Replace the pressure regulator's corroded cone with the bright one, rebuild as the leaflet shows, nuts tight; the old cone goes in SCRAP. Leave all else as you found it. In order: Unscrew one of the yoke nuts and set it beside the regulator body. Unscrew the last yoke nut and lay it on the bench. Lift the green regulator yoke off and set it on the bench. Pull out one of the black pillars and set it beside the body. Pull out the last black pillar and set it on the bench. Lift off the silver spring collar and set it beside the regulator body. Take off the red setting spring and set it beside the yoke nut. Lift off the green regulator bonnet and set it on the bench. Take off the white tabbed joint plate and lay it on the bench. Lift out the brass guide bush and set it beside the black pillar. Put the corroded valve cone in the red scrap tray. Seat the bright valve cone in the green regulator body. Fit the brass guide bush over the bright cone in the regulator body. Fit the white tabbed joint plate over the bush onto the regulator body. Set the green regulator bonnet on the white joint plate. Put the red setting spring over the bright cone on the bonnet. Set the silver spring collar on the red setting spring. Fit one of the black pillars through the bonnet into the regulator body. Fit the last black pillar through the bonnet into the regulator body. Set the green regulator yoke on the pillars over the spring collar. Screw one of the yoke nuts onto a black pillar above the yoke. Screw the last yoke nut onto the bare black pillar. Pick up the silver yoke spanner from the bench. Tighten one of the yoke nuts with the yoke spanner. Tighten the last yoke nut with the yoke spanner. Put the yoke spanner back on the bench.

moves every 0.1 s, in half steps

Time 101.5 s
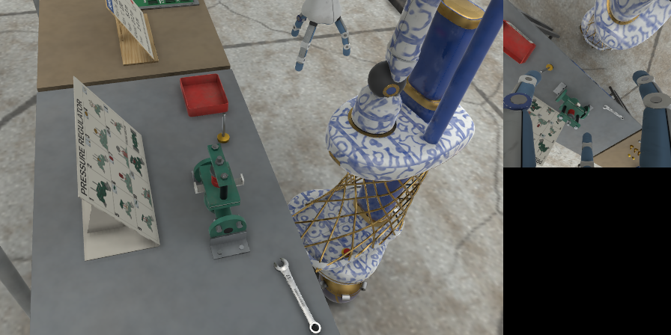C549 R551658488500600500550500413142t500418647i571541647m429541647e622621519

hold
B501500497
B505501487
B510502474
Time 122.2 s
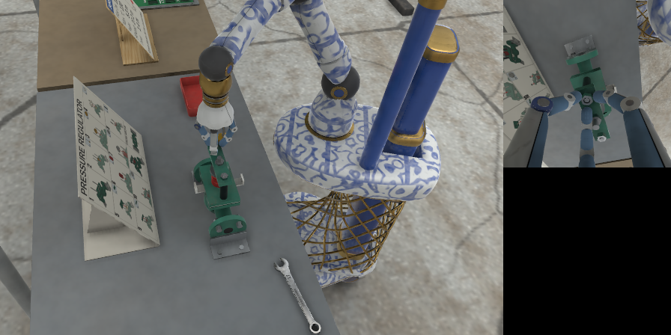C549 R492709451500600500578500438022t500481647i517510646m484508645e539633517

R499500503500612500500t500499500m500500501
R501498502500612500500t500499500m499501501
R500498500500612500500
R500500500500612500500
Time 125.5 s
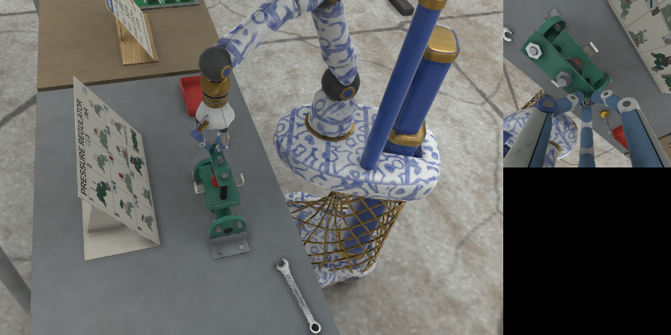C549 R492710451500600500436500577015t500486647i514508646m486507647e552627504

R498500501500388500500i495497497
R500500500500388500500
R500500500500388500500
R500500500500388500500
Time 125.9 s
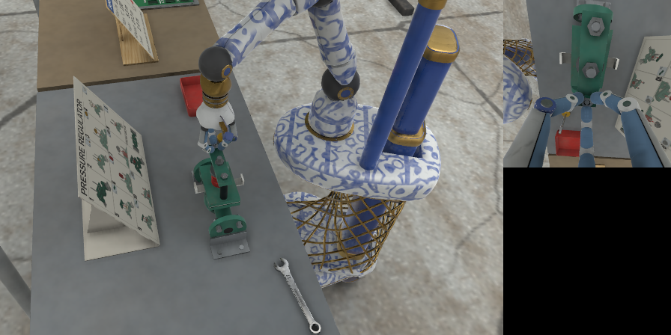C549 R492710451500600500400500505014t500486646i513507646m486507646e550628506

R500500500500388500500
R498500501500388500500
R499500498500388500500
R499500498500388500500e482506516
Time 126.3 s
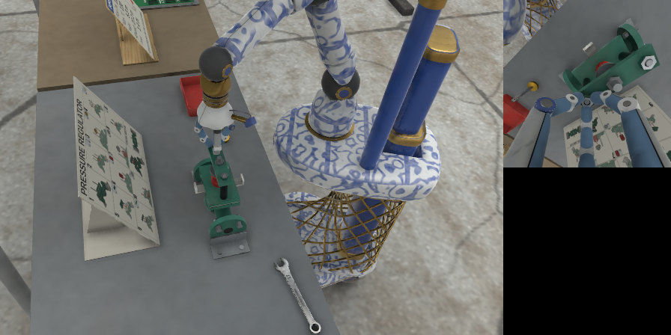C549 R492710451500600500428500430014t500485646i513507645m487507646e548628508

R499498498500388500500
R499500498500388500500
R499500498500386500500t500506498m505497498
R499500498500386500500
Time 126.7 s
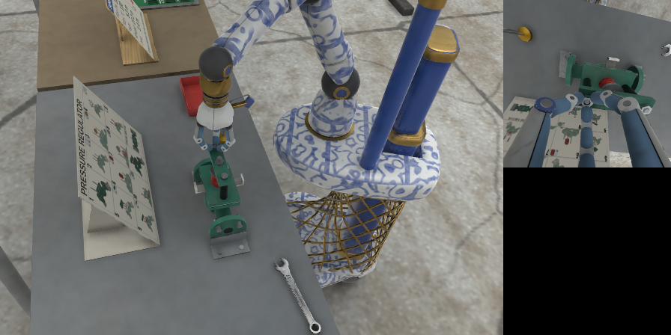C549 R492710451500600500503500400014t500485646i513507645m487507646e544630512

R499500498500388500500
R499500498500388500500e476512523
R499500498501388502500
R499500498501388502500
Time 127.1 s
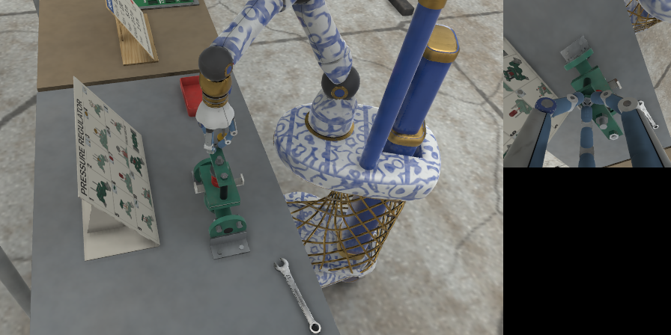C549 R491710452500600500576500435014t500486647i514507646m487507646e540632516

R501500497500388500500
R501500497500388500500
R501498497500388500500e465528527
R501498497500394500500
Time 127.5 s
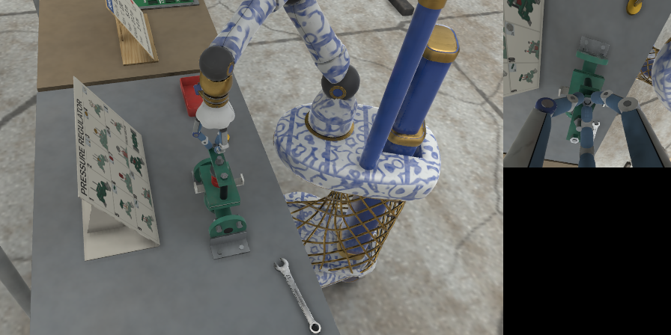C549 R492710451500600500599500511014t500486647i514508646m487507646e534636521

R499500498500432500500
hold
R502500499t500504498i496497498m503497498
Rt500505498m504496498
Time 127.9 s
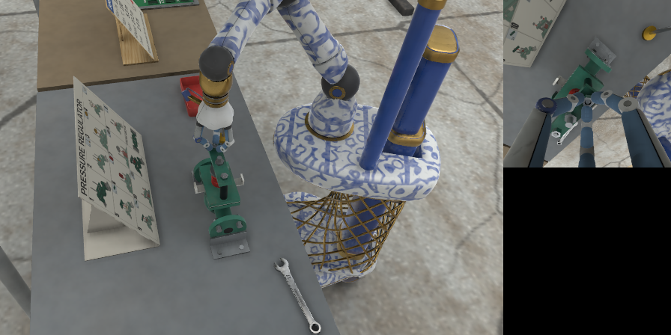C549 R491710451500600500592500540014t500486647i514508646m487507646e531639523

Rt500504498m503497498
R502498499500504500500t500501499i499499499m501499499
R502496499500514500500t500499500i500501500m500501500
R500498500500552500500t500499500i501501500m499501500
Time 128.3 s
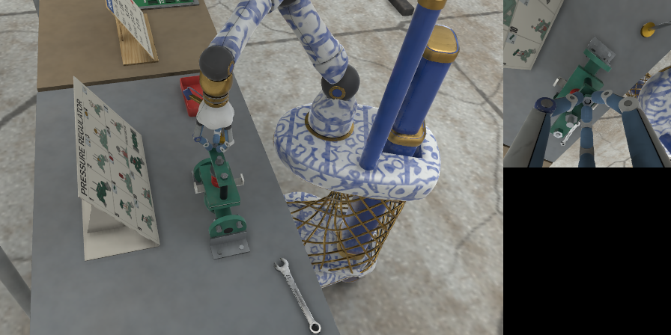C549 R492709451500600500595500531016t500485647i515508646m487507646e531638522

R500498500500590500500t500499500i502501500m498501500
R500500500500608500500t500498500i502502500m497502500
R500500500499612498500t500497500i503502500
R500500500497612499500i502501500
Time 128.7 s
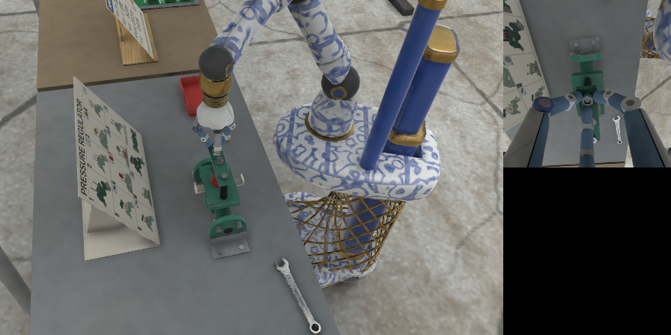C549 R492709451500600500589500455022t500482647i517510646m484509646e538634518

R500498500500612500500i501500500
R501498502500612500500t500498499i499499500
R500500500500612500500
R500500500500612500500t500499500i499500500m499501500
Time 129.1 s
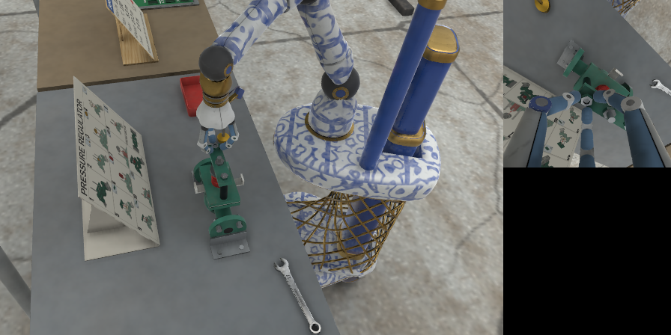C549 R492709451500600500527500404023t500480646i517510646m484509646e543630513

R500500500500612500500e513494487
R501500502500612500500
R499500503500612500500
R500498500500612500500
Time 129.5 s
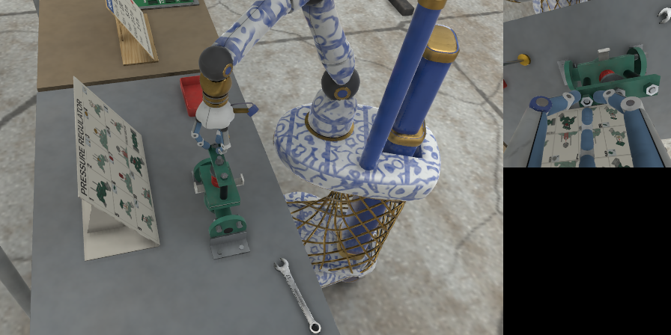C549 R492709451500600500448500415024t500480647i517510646m483510646e547629510

R500500500500612500500
R500500500498612501500
R500500500498612501500
R500500500500612500500
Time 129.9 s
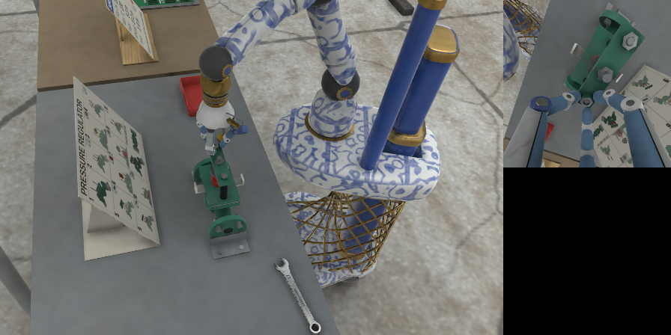C549 R492709451500600500402500481024t500480647i517510646m483510646e549628507

R500500500500612500500
R500498500500612500500
R501498502500612500500
R501500502500612500500
